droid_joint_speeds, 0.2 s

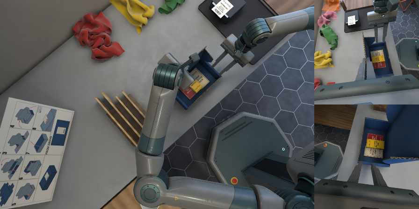R joints 75 18 -80 94 88 -73 -28, 575 84 833, -8 42 -90, 98 21 0, 36. L joints 84 54 -71 100 101 -79 -33, 639 244 975, 15 -45 -88, -98 -21 -6, 3. Torso joints 625. Base. Camera 492 464 1858, 9 -6 -99, -52 -85 0

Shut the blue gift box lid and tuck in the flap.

[0.00, 0.00, 0.00, -0.01, 0.00, 0.00, -0.01, 0.72, -0.17, 0.27, -0.01, 0.73, -1.06, 0.62, 0.24, 1.00, -0.001, 0.000, 0.000, 0.00]
